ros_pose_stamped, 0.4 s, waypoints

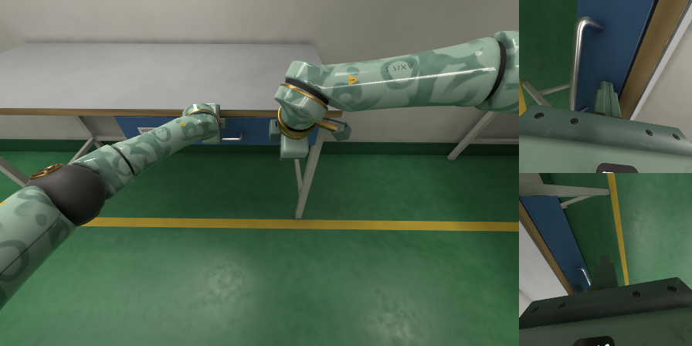R 629 -63 176, 41 2 -91, -91 1 -41, 0. L 852 141 93, 81 -1 -59, 59 0 81, 0. Base. Head 0 48. Camera 251 0 517, 67 0 -74, 0 -100 0
right_pose: {position: {x: 0.6288, y: -0.0628, z: 0.1758}, orientation: {x: -0.691, y: 0.692, z: -0.141, w: 0.158}}
right_gripper: {position: 0.0000}
left_pose: {position: {x: 0.8520, y: 0.1410, z: 0.0933}, orientation: {x: 0.631, y: 0.630, z: 0.317, w: 0.322}}
left_gripper: {position: 0.0000}
base: {forward: 0.0000, left: 0.0000, turn_left: 0.000}
head: {pan: 0.000, tilt: 0.839}

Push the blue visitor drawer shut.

right_pose: {position: {x: 0.6295, y: -0.0628, z: 0.1752}, orientation: {x: -0.691, y: 0.692, z: -0.140, w: 0.158}}
left_pose: {position: {x: 0.8535, y: 0.1410, z: 0.0923}, orientation: {x: 0.632, y: 0.631, z: 0.317, w: 0.321}}
